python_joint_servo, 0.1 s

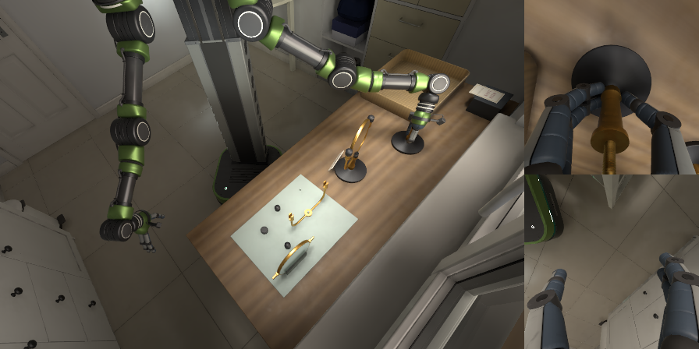R joints -1 51 24 0 -115 1, 646 -212 -9, 0 0 -100, 100 0 0, 126, tips 0 -75 146, 12 74 147, -12 74 147. L joints 88 48 38 38 -98 74, 167 844 42, -1 0 -100, 95 -33 -1, 22, tips 0 21 145, 12 -18 146, -12 -18 146. Torso joints 566. Base. Camera 948 405 946, -53 -17 -83, -11 98 -13
right.servo_j([-0.011, 0.890, 0.415, 0.009, -2.003, 0.011])
right.gripper.move(0.126)
right.move_thumb(0.000, -0.075, 0.146)
right.move_index(0.012, 0.074, 0.147)
right.move_middle(-0.012, 0.074, 0.147)
left.servo_j([1.540, 0.844, 0.662, 0.663, -1.709, 1.295])
left.gripper.move(0.022)
left.move_thumb(0.000, 0.021, 0.145)
left.move_index(0.012, -0.018, 0.146)
left.move_middle(-0.012, -0.018, 0.146)
torso.move(0.566)
base.move(0.000, 0.000, 0.000)

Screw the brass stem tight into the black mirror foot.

left.servo_j([1.544, 0.798, 0.749, 0.686, -1.663, 1.426])
left.gripper.move(0.026)
left.move_thumb(0.000, 0.022, 0.145)
left.move_index(0.012, -0.020, 0.146)
left.move_middle(-0.012, -0.020, 0.146)
